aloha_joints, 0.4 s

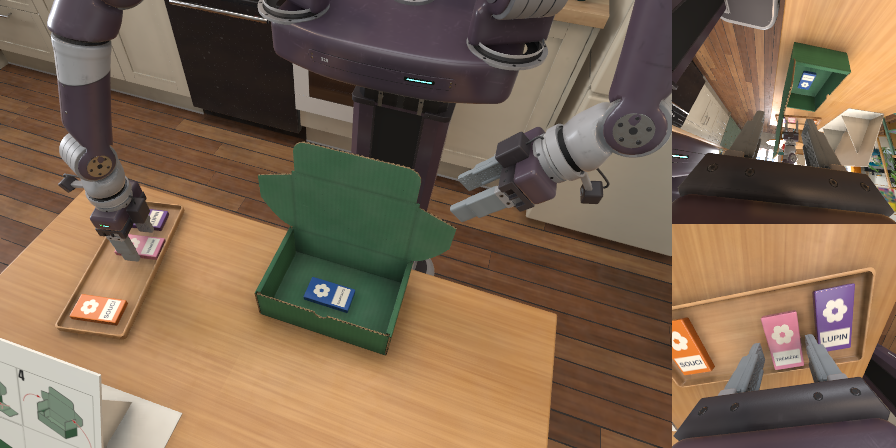R joints 25 63 25 72 0 21 -127, 447 -368 32, -1 1 -100, -98 -22 1, 58. L joints 29 10 44 106 47 52 -158, 331 191 260, 2 -64 -77, 100 1 1, 54. Torso joints 869. Base. Camera 813 163 741, -59 -21 -78, -35 94 1
[0.504, 0.177, 0.763, 1.848, 0.812, 0.908, -2.760, 0.57, 0.434, 1.091, 0.434, 1.261, -0.001, 0.370, -2.224, 0.62, 0.869, 0.000, 0.000, 0.000]

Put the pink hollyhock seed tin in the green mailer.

[0.504, 0.177, 0.764, 1.848, 0.812, 0.908, -2.760, 0.57, 0.434, 1.136, 0.433, 1.228, -0.001, 0.357, -2.224, 0.62, 0.869, 0.000, 0.000, 0.000]
